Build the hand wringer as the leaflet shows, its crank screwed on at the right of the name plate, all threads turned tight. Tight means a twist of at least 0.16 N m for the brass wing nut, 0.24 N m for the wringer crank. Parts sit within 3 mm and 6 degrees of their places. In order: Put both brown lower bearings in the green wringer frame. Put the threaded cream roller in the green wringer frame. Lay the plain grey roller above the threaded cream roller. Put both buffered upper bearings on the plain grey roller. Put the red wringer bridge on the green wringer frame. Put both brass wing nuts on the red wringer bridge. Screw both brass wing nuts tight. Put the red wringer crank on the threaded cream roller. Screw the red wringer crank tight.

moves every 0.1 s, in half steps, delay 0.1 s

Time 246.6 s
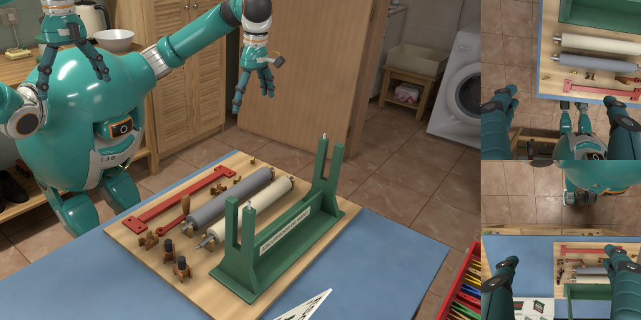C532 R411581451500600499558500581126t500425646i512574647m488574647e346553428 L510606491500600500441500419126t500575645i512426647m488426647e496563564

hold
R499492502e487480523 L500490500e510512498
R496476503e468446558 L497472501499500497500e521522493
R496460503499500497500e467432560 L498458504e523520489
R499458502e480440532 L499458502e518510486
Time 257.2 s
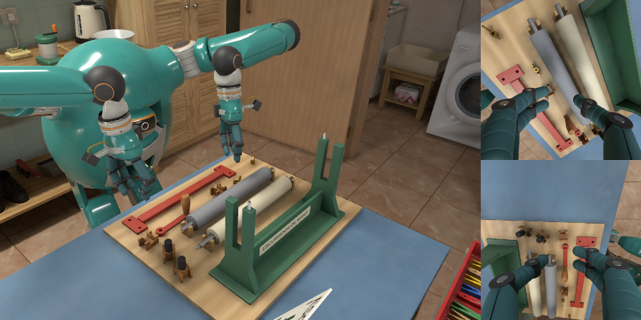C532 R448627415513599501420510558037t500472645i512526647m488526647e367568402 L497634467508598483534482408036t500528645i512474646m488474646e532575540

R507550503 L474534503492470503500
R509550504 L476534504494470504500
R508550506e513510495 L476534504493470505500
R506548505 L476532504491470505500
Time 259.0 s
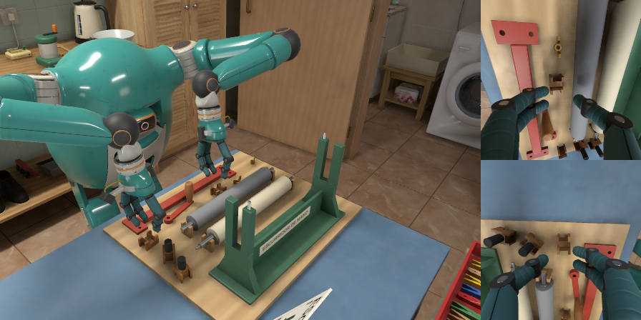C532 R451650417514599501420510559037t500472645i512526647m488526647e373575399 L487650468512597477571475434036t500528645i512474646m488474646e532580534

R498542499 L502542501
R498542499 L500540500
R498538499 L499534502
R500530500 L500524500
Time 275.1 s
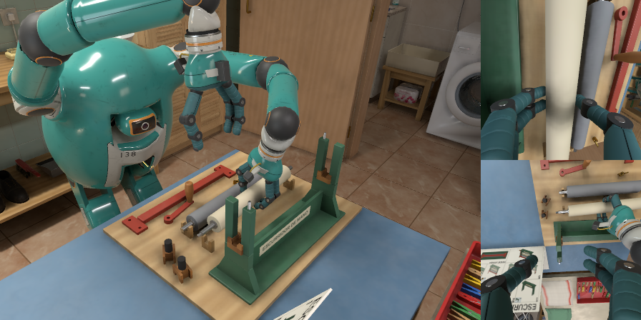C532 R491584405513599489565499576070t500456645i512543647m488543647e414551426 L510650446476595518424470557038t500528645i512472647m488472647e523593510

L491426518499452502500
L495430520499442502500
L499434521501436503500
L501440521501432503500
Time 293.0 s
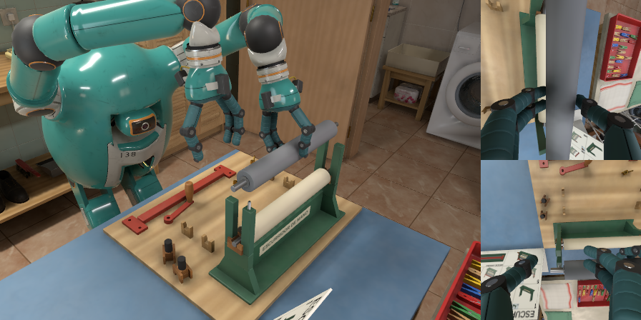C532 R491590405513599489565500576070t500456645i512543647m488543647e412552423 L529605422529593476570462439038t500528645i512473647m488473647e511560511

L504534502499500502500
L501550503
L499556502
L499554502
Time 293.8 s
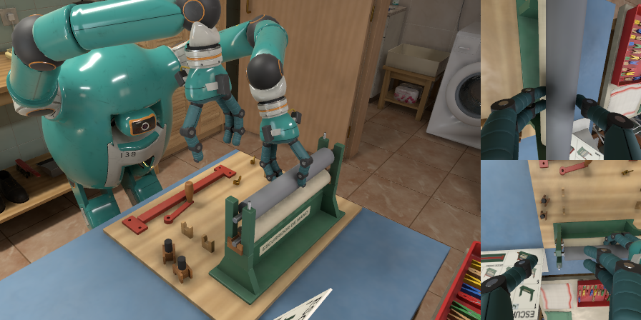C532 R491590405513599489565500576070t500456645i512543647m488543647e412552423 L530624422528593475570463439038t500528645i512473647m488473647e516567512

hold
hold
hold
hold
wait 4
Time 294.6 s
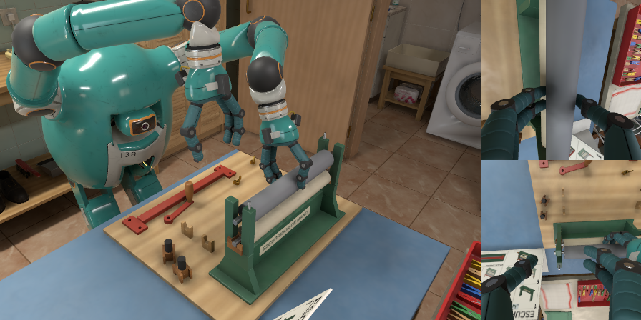C532 R491590405513599489565500576070t500456645i512543647m488543647e412552423 L530624422528593475570463439038t500528645i512473647m488473647e516568512

L497496501
L497500501
L497504501
L497508501
L497506501
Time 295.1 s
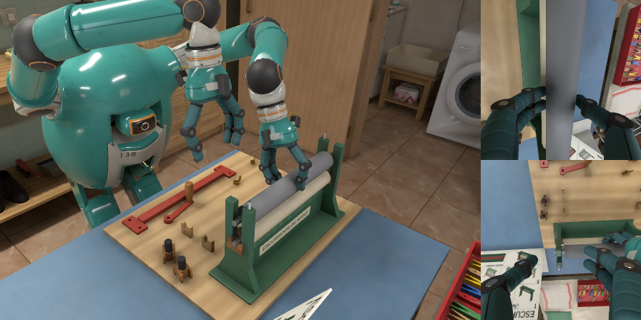C532 R491590405513599489565500576070t500456645i512543647m488543647e412552423 L529626422528593475570463439038t500528645i512473647m488473647e516568512

L499502502
hold
hold
hold
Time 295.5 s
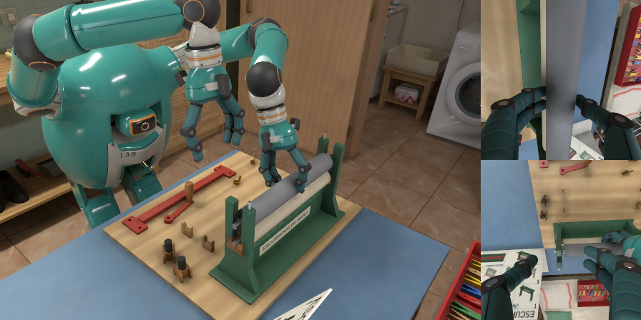C532 R491590405513599489565500576070t500456645i512543647m488543647e412552423 L529627422528593475570463439038t500528645i512473647m488473647e517569512

hold
hold
hold
hold
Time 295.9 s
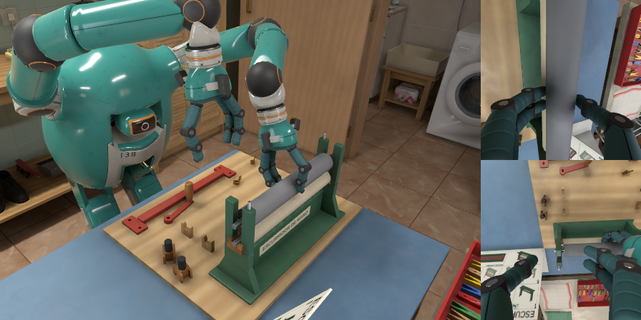C532 R491590405513599489565500576070t500456645i512543647m488543647e412552423 L529627422528593475570463439038t500528645i512473647m488473647e517569512

L500500500t500493498i500507498m500507498
Lt500499500i500501500m500501500
Lt500501500i500499500m500499500
Lt500503500i500497500m500497500
Lt500504500i500496500m500496500
Lt500506500i500494500m500494500
hold
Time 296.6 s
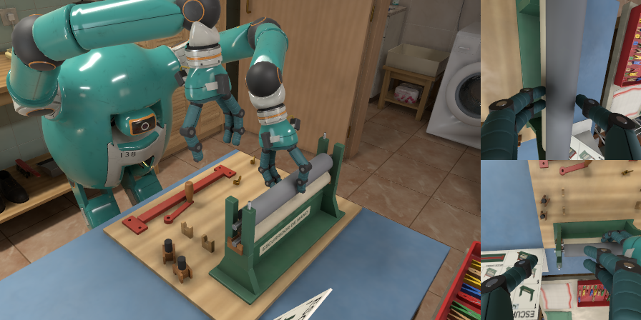C532 R490590405513599489565500576070t500456645i512543647m488543647e412552423 L529627422528593475570463440044t500531645i512470647m488470647e517569512

Li500497500m500497500
hold
hold
hold
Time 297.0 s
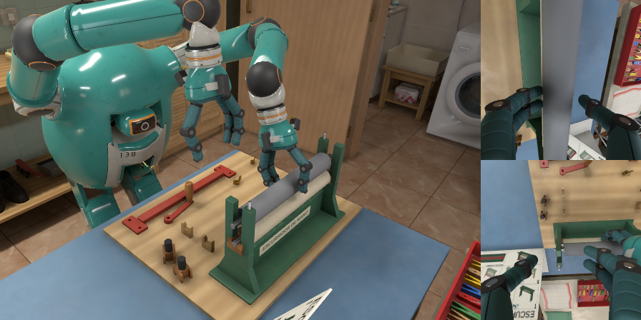C532 R490590405513599489565500576070t500456645i512543647m488543647e412553423 L529627422528593475570463439053t500536645i512465647m488465647e517569512

hold
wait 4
R495512497500502500500 L497492501
R491528496500504500500t500504500i500496500m500496500 L493480505
R485548490500506500500t500512500i500488500m500488500 L489464510
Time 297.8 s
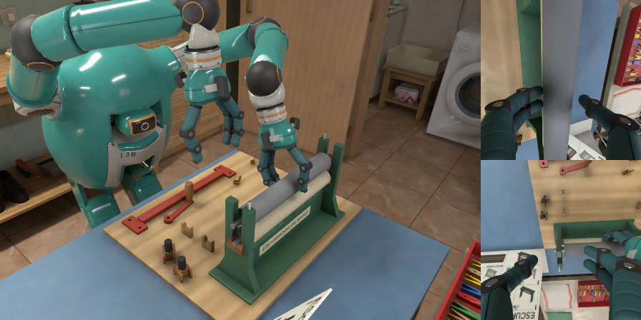C532 R490592405513599489566500575070t500456645i512543647m488543647e412553422 L529626422528593475570463439053t500536645i512465647m488465647e516569512

R479566488502508501500t500512500 L485454513
R472586484502510501500t500512500i500488500m500488500 L485452513
R469600481502512501500t500503499i500497499m500497499 L488454512
R469604481502512501500t500511497i500491498m500491498 L491468509e490476506
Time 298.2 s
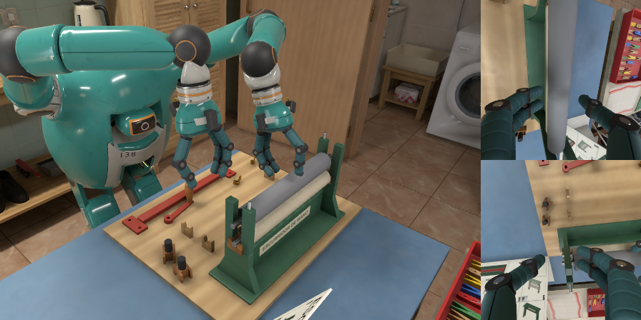C532 R485608402512599489571500571045t500469646i512531647m488531647e406556416 L526616425528593475570463440053t500536645i512465647m488465647e516564514

R468606483502512501500t500502500i500498500m500498500 L493480505e492482503
R467606482502514501500t500510498i500493499m500492499
R468602483502514501500t500499502i500500501m500500501
R472594484502512501500t500505499i500496499m500496499
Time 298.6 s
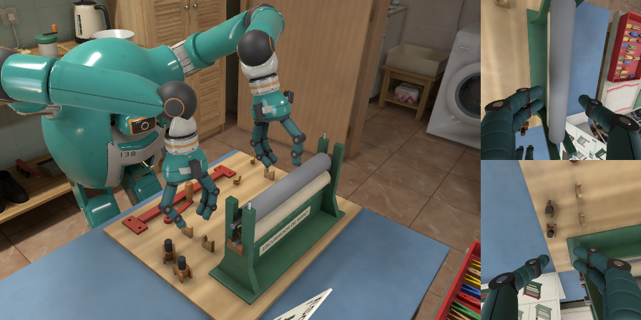C532 R478631397510599489578500563033t500475644i512525646m488525646e400563409 L525613426528593475570463439053t500536645i512465647m488465647e514561515

R477576487502508501500t500496502i500502501m500502501e491522487
R483554490502506501500t500497501 L500498500
R489534495500504500500i500502501
R495516497
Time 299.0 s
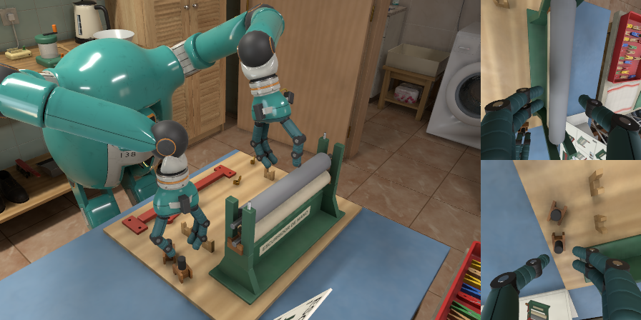C532 R474645395508599490581499558035t500473646i512526646m488526647e398568406 L525613426528593475570463439053t500536645i512465647m488465647e515561515

hold
hold
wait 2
R500508500
R500520500500498500500
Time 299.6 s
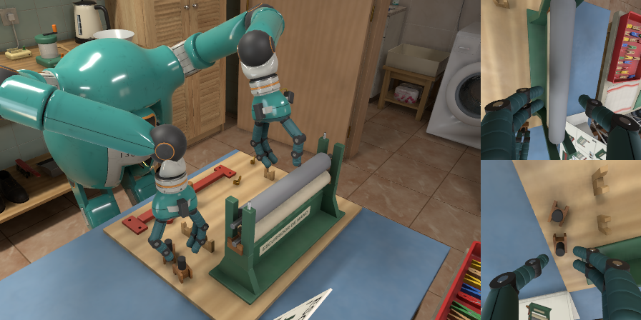C532 R474647395508599489581499558037t500473646i512526647m488526647e397569405 L525613426528593475570463439053t500536645i512465647m488465647e515561515

R498536499500496500500
R499546497500494500500
R501548498
R500542500
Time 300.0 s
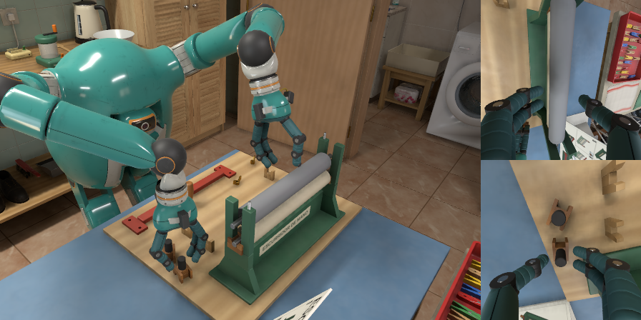C532 R474655394508599490580500560037t500473646i512526647m488526647e398572404 L525613426528593475570463439053t500536645i512465647m488465647e515561515

R500528500
R500516500
hold
hold
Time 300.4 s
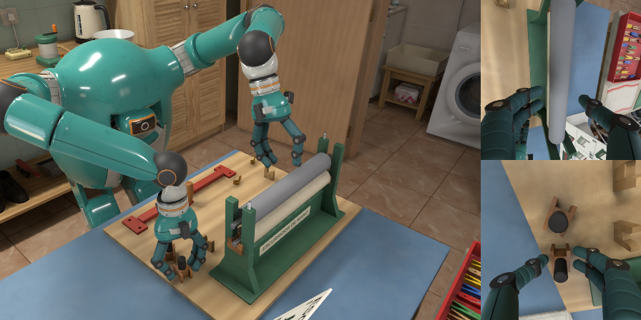C532 R474660394509599489580500560037t500473646i512526647m488526647e400575403 L525613426528593475570463439053t500536645i512465647m488465647e515561515

hold
Rt500506500i500495500m500495500
hold
Ri500495500m500495500
Rt500506500i500495500m500495500
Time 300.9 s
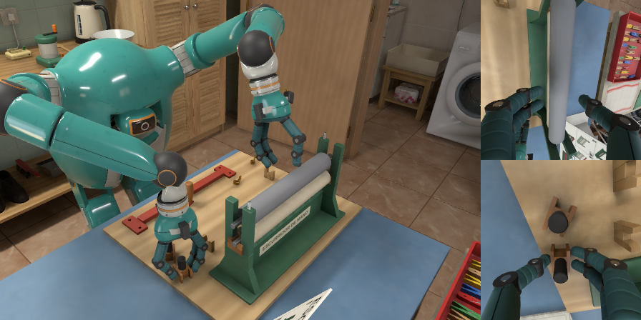C532 R474660394509599489580499560028t500477646i512523647m488522647e400575403 L525613426528593475570463439053t500536645i512465647m488465647e515561515

Rt500502500i500498500m500498500
Rt500508497i500494498m500494498
Rt500515494i500489496m500488496
Rt500517492i500487495m500487495
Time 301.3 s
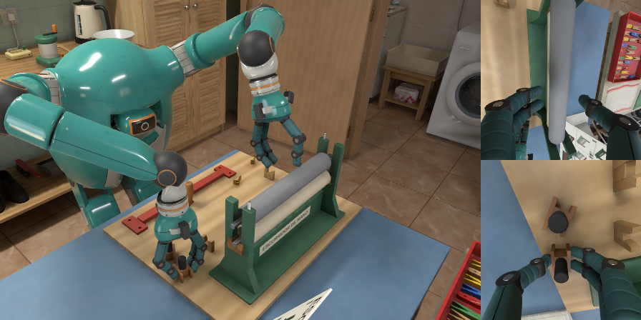C532 R474660394509599489580499560024t500480646i512521647m488520647e400575403 L525613426528593475570463439053t500536645i512465647m488465647e515561515

Rt500515494i500488496
Rt500515494i500487496m500487496
Rt500516494
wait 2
R500496500 L488506497499496502500t500495500i500505500m500505500
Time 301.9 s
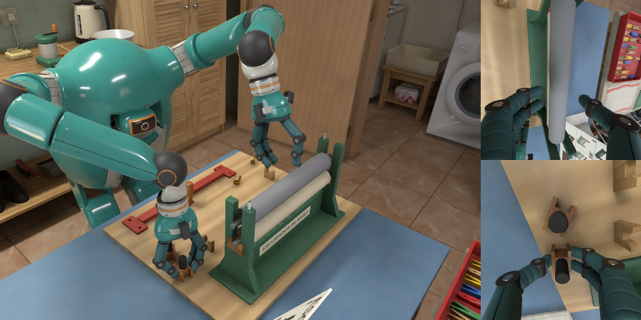C532 R474660394509599489580499560022t500481645i512520646m488520646e400575403 L525613426528593475570463439053t500536645i512465647m488465647e515561515

R500490500 L475512492498490504500
R500478500 L453524486498482508500t500495500i500505500m500505500
R496466500 L434532480498476514500t500495500i500505500m500505500
R485454504500498500500 L416542475496470518500i500503499m500503499
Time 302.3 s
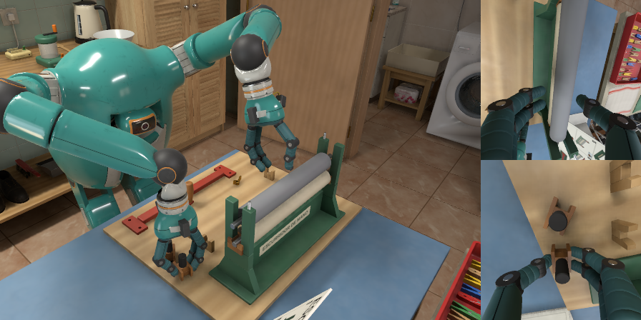C532 R474658394509599489580499560022t500481645i512520646m488520646e399575403 L520615424527593476576465445045t500532645i512469647m488469647e513561513

R469444509500496500500 L405546472496464518500t500490498i500508498m500508498
R448440515500492500500 L398550468498462519500t500497499i500503499m500503499
R431440520498490499500 L398548468499462521500t500493498i500506499m500506499
R415442525498488499500e405464503 L399550469499462521500t500503501i500498501m500498501
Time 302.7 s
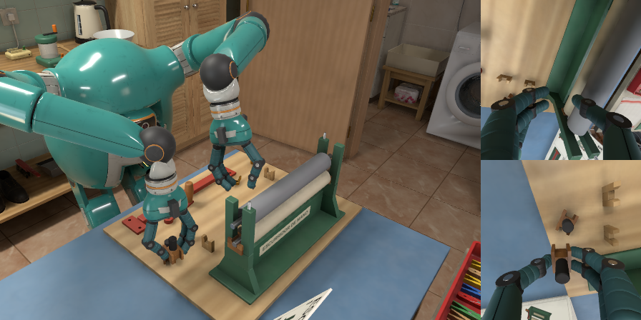C532 R467647396509599489578499563022t500481645i512520646m488520646e390568403 L500625418520596480591475467032t500524644i512475646m488475646e506564503

R406442530498488499500e395470507 L401550470498460519500
R400444532500486500500e388482511 L403552471500460518500
R401446530500486500500 L409554472500462518500
R412452526500488500500 L425554477501466516500
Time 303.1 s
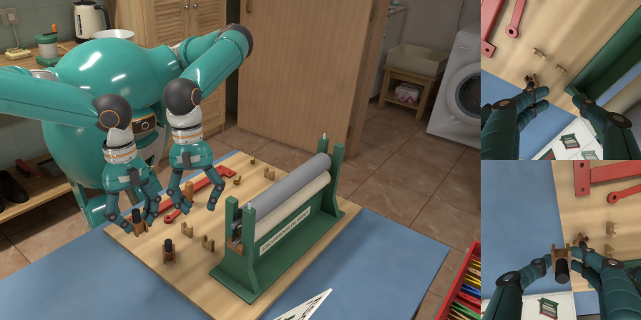C532 R448634402512599488571499570022t500481645i512520646m488520646e368562405 L478636411511598484599488496035t500526645i512474646m488474646e495570492

R430458522500492500500 L446548483500472513500t500501500
R450472516500494500500t500515495 L468540489499478511500
R471482510500496500500 L487528496499486506500
R484492506 L496516498501494503500
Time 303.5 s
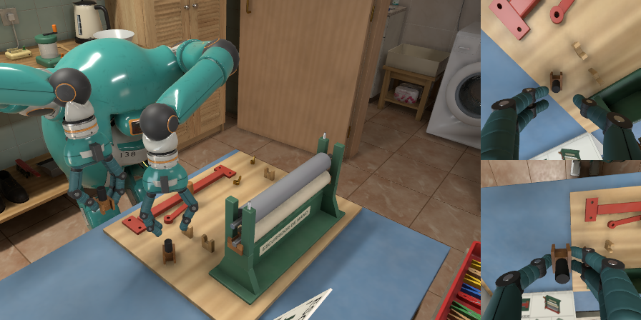C532 R432626407514598488566499575022t500481645i512520646m488520646e350564407 L465646408504599486598498518036t500527645i512474646m488474647e488577486

R495498502
hold
Rt500514495i500489497m500488496
hold
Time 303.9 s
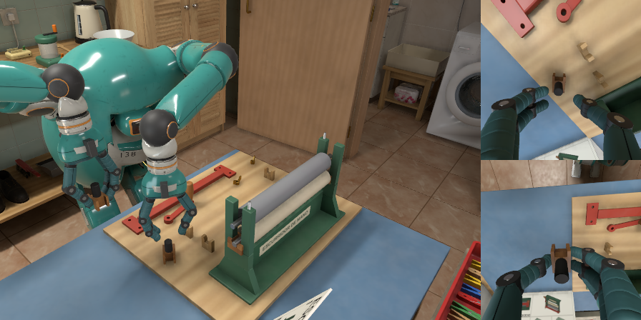C532 R430625407514598489566499575022t500481645i512520646m488520646e348565408 L465649407503599487598499520037t500528645i512474646m488474647e488579485

Rt500513495m500489496
hold
hold
hold
L498508499
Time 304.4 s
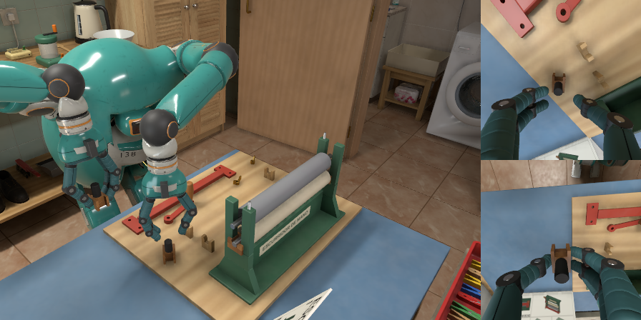C532 R430625407514598489566499575022t500480645i512520647m488520646e348565408 L465649407503599487598499520037t500528645i512474646m488474647e488579485

L496520498500502500500
L495536497
L495548497500502500500
L495550497
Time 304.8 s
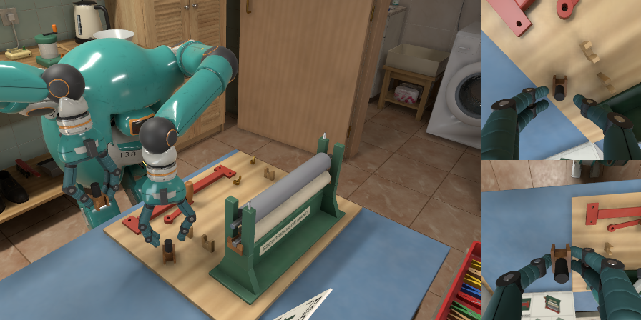C532 R430625407514598489566499575022t500480645i512520647m488520646e348565408 L464654407503599487598499519037t500528645i512474646m488474647e488581484

L496542498
L500528500
L500516500
L500506500
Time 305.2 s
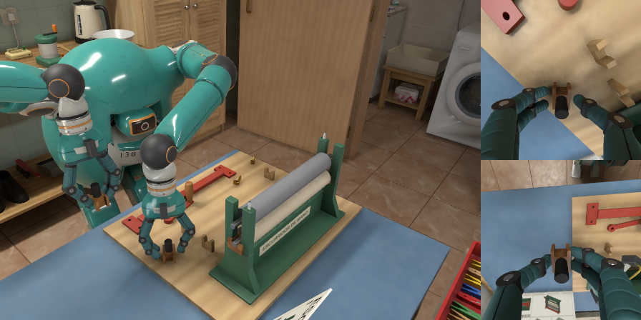C532 R430625407514598489566499575022t500480645i512520647m488520646e348565408 L463662407503599487598499519037t500528645i512474646m488474647e487586483

L500502500
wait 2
Lt500496500i500504500m500504500
Lt500495500i500505500m500505500
hold
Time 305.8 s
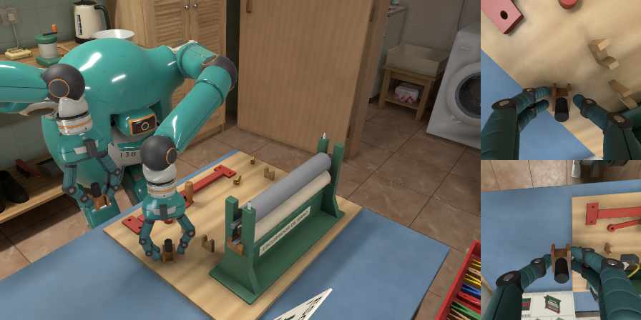C532 R430625407514598489566499575022t500480645i512520647m488520646e348565408 L463662407503599487598499519034t500526645i512475646m488475647e487586483

Lt500495500i500505500m500505500
Lt500495500i500505500m500505500
Lt500498500i500501500m500501500
Lt500492497i500506498m500506498
Lt500484493i500512495m500512495
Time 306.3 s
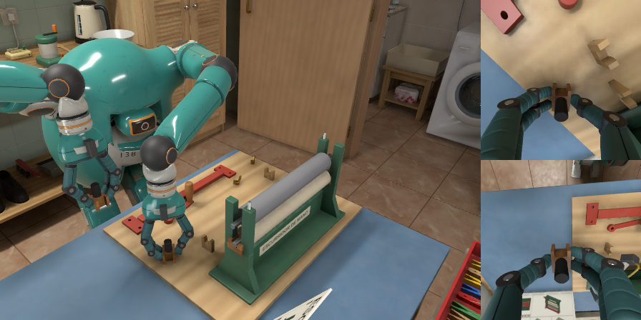C532 R430625407514598489566499575022t500480645i512520647m488520646e348565408 L463662407503599487598499519025t500522646i512480647m488480647e487586483

Lt500481492i500515495m500515495
Lt500483493i500514495m500514495
Lt500482493i500515495m500515495
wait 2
L500496500
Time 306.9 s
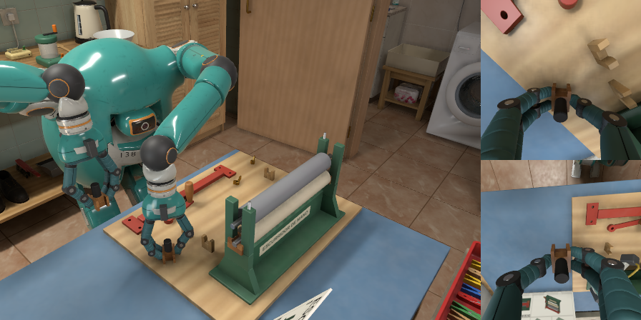C532 R430625407514598489566499575022t500480645i512520647m488520646e348565408 L463662407503599487598499519022t500520645i512481646m488481646e487586483

L500490500
R503498499 L500480500
R508498497 L502470501
R524494496 L513456506499498502500
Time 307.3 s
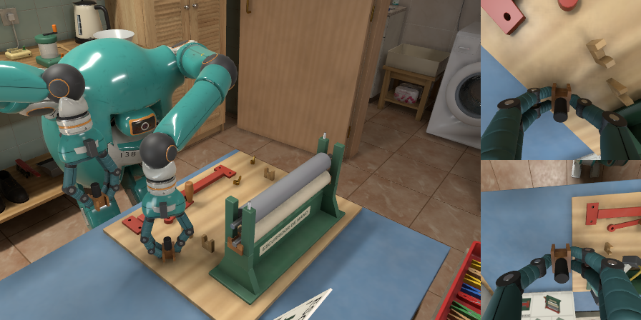C532 R430625407514598489566499575022t500480645i512520647m488520646e348565408 L463660407503599487598499519022t500520645i512481646m488481646e487585483

R542488491 L524448514499496502500
R565478485 L542442523500492500500
R586474479e583468498 L559442530500488500500
R598470476e597468502 L576444536502484501500
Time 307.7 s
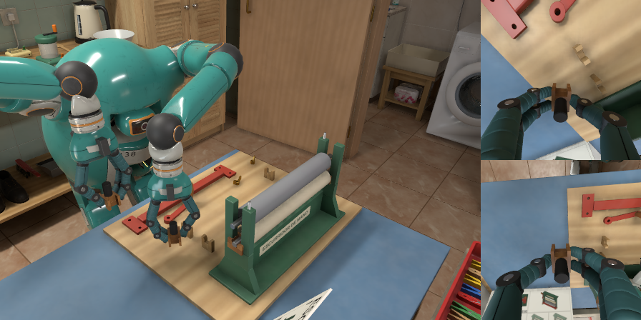C532 R439622405514598489566499575022t500480645i512520647m488520646e356562407 L468650410503599486598500522022t500520645i512481646m488481646e492578487

R605468475e602476505 L586448542502484501500
R605468475e607484509 L589448545502482501500
R606468473498500499500 L589446545500482500500e547464554
R606466473 L589448545500482500500e540464555
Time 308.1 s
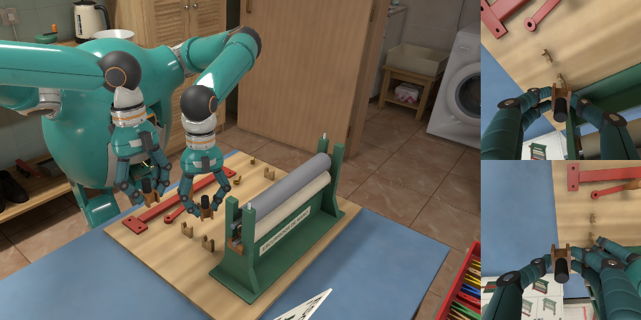C532 R460615400513599490566499575022t500480645i512520647m488520646e378556408 L486638418504599487594500534022t500520645i512481646m488481646e504570498

R605466475 L589448545502482501500e537472553
R605468475 L587448544502482501500
R603468474 L586450542501482498500
R588470478 L583450540501484498500
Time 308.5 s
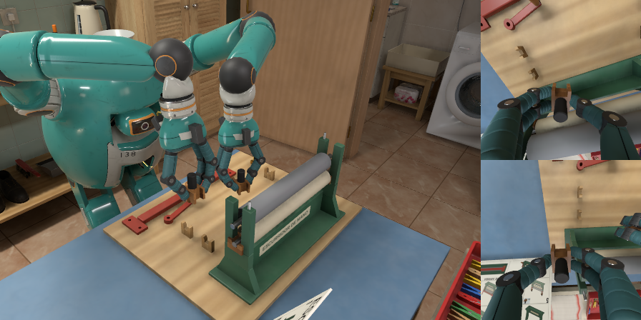C532 R483608395513599490565499576022t500480645i512520647m488520646e402557414 L505627428506599488589500546022t500520645i512481646m488481646e512564510

R573476482496500498500 L581454539500484500500
R556480485 L580452541500484500500
R541486489 L584450543500484500500
R524490492 L588448543500484500500
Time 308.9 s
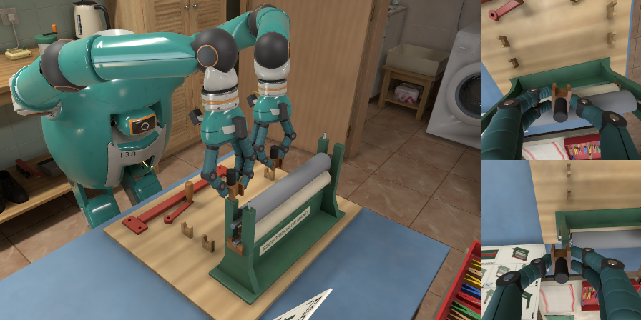C532 R499603392513599489565499576022t500480645i512520647m488520646e424564424 L523616437507599489582500557022t500520645i512481646m488481646e517561519

R511496496 L590448543501482498500
L586452542501482498500t500483493i500514495m500514495
L581460539500482500500
L570474534500482500500
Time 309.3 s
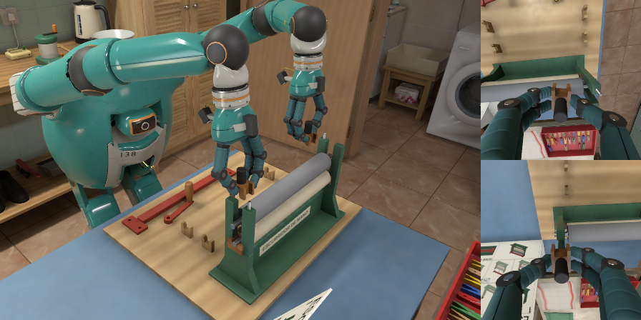C532 R503602391514598489565500576022t500480645i512520647m488520646e431567430 L542605446509599490575500567022t500520645i512481646m488481646e519560524

L556490527501486498500
L536502517501490498500
L518512509501492498500
L507512503
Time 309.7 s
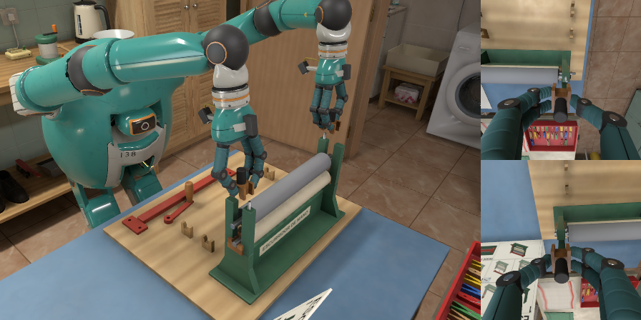C532 R503602391514598488565500576022t500480645i512520647m488520646e431567429 L555602453510599491567500574022t500520645i512481646m488481646e521560526

hold
hold
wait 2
R500504500502500501500 L500504500
R500510500 L501508498497500501500
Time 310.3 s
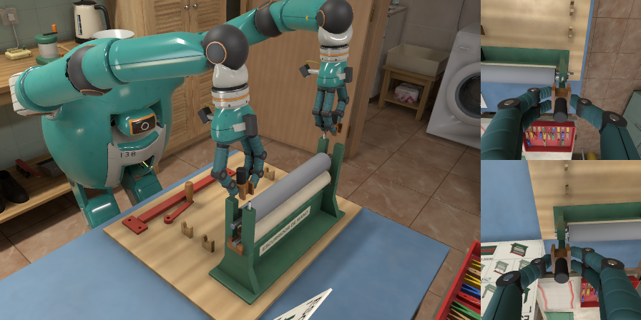C532 R503602391514598488565500576022t500480645i512520647m488520646e431567429 L556604453511599491566499575022t500520645i512481646m488481646e521561526

R500516500504498502500 L504516500
R500520500505498503500 L506520501499498502500
R501524503 L504522500
R499522502504500502500 L503522499
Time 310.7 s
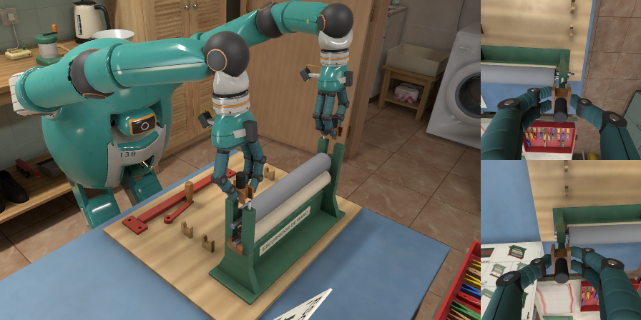C532 R503605391513599491565498576022t500480645i512520647m488520646e432569430 L556607453510599490565501576022t500520645i512481646m488481646e522562527

R498518499 L500518500
R499516502 L500516500
R499512502 L502512501
R500508500 L500508500
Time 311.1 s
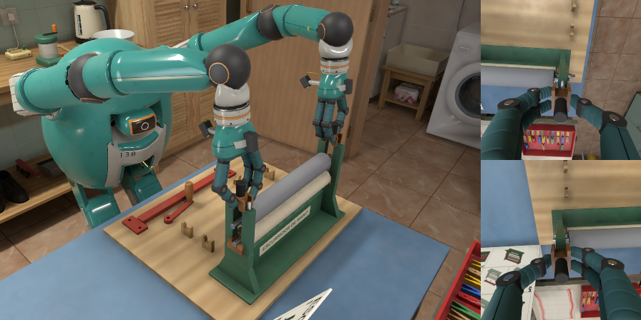C532 R503609391512599493565498576022t500480645i512520647m488520646e431570427 L557611453510599491565501576022t500520645i512481646m488481646e523564528

L500504500
hold
hold
hold
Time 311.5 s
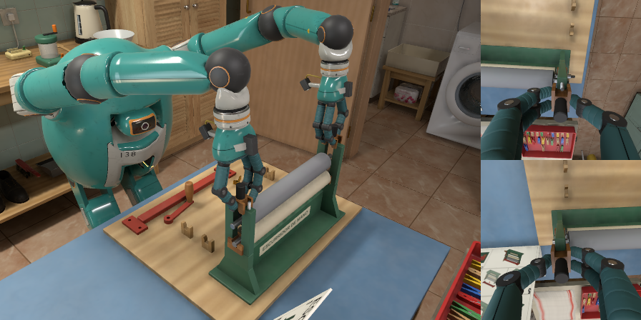C532 R503610391512599493565498576022t500480645i512520647m488520646e430570426 L557612453510599491565501576022t500520645i512481646m488481646e524564528

R500508500 L500508500
R500518500502500501500 L500518500
R501526498503500504500 L500526500
R500530500 L500528500e505504504
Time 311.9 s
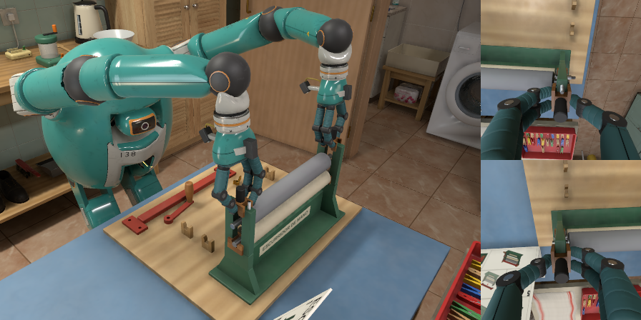C532 R503613391511599493565498576022t500480645i512520647m488520646e430571426 L557614453510599491565501576022t500520645i512481646m488481646e524565529

R500524500 L500524500e503502504
R498512499 L498514499e501502503
hold
R501508498
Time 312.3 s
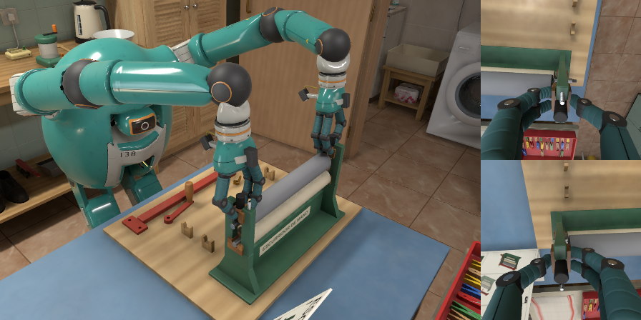C532 R503616391511599494565497576022t500480645i512520646m488519646e429572425 L557618453510599490565501576022t500520645i512481646m488481646e525565529

R501508498501500503500
hold
hold
hold
